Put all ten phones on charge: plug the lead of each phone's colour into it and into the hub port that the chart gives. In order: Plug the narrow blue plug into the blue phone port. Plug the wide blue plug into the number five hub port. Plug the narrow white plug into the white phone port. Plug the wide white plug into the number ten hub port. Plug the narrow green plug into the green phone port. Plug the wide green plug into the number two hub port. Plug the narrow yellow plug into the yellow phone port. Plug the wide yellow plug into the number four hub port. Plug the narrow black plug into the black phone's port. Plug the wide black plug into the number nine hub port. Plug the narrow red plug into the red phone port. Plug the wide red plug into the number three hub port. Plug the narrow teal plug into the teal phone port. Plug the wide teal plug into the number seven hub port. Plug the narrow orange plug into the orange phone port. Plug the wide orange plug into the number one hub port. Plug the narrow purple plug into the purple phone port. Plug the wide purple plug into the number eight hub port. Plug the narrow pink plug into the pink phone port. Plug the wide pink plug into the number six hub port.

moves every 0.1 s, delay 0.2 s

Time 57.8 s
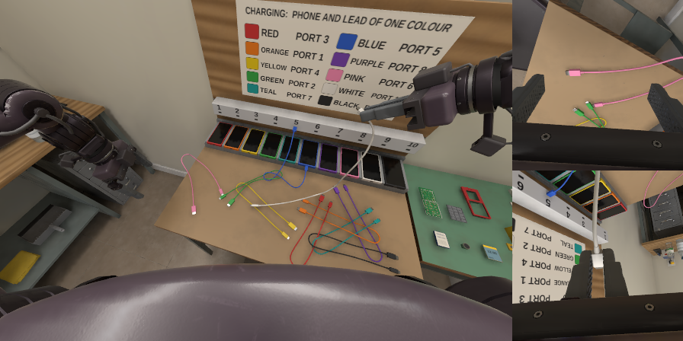C555 R555558326448568552429501429011e631549239 L410619322525597503487500599110e369549250 E500555

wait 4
Re499499501
Re500499501
Re499499501
Re500499501
Re499499501
Re499498501
Re499499501
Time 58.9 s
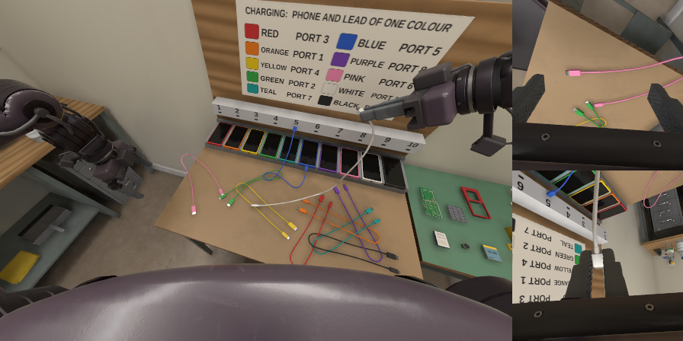C555 R555558326448568552429500429011e631549239 L410619322525597503487500599110e369549250 E500555

Re499499501
Re499499501
Re499499501
Re499499501
Re499499501
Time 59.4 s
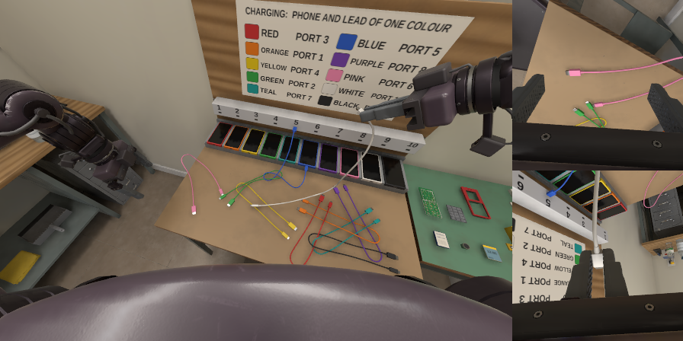C555 R555558326448568552429501429011e631549239 L410619322525597503487500599110e369549250 E500555

Re499499501
Re499499501
Re499499501
R510500500498505498500e499498502
R526501502496513496500e499497503
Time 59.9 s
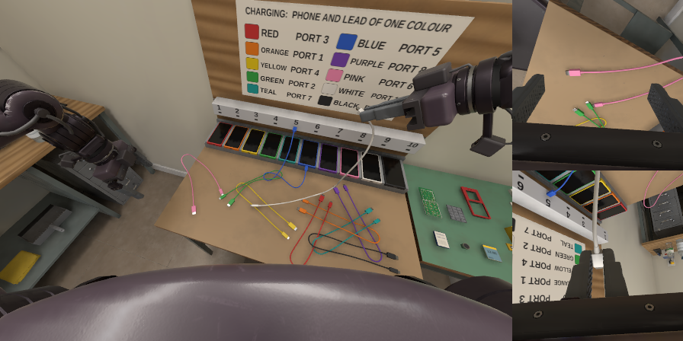C555 R555558326448568552429501429011e631549239 L410619322525597503487500599110e369549250 E500555

R542502502493522495500e500496505
R555502500490530494500
R562505495488534494500e482417440 Le500500502
R566513487484538494500e466393428
R574526483481543491500e463390437 Le500504501
